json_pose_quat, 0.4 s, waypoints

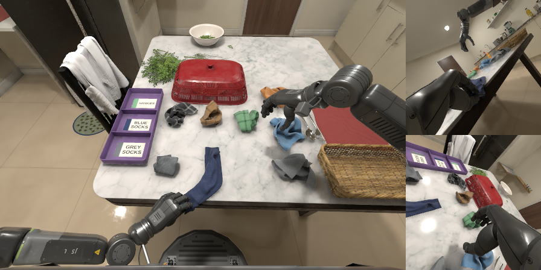R 462 -232 208, 0 0 -100, 82 57 0, 57, tips 15 11 124, 21 82 125, 4 83 125, -13 83 122, -27 85 109. L 247 55 10, 46 -50 -73, -50 53 -68, 0, tips 17 -41 123, 22 -55 126, 4 -54 125, -13 -50 122, -27 -50 110. Base. Head 0 52. Camera 75 0 644, 60 0 -80, 0 -100 0
{"right": {"position": [0.462, -0.232, 0.208], "rotation": [0.001, 0.462, 0.887, 0.000], "gripper": 0.057, "thumb": [0.015, 0.011, 0.124], "index": [0.021, 0.082, 0.125], "middle": [0.004, 0.083, 0.125], "ring": [-0.013, 0.083, 0.122], "little": [-0.027, 0.085, 0.109]}, "left": {"position": [0.247, 0.055, 0.010], "rotation": [0.133, -0.341, 0.865, -0.343], "gripper": 0.000, "thumb": [0.017, -0.041, 0.123], "index": [0.022, -0.055, 0.126], "middle": [0.004, -0.054, 0.125], "ring": [-0.013, -0.050, 0.122], "little": [-0.027, -0.050, 0.110]}, "base": [0.000, 0.000, 0.000], "head": [0.001, 0.906]}

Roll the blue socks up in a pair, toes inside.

{"right": {"rotation": [0.000, 0.462, 0.887, 0.000], "gripper": 0.056, "ring": [-0.012, 0.083, 0.122], "little": [-0.028, 0.084, 0.109]}, "left": {"position": [0.245, 0.060, 0.005], "rotation": [0.122, -0.345, 0.876, -0.315], "gripper": 0.014, "thumb": [0.014, -0.030, 0.124], "index": [0.020, -0.063, 0.125], "middle": [0.004, -0.063, 0.125], "ring": [-0.012, -0.063, 0.121], "little": [-0.027, -0.063, 0.110]}, "head": [-0.001, 0.904]}
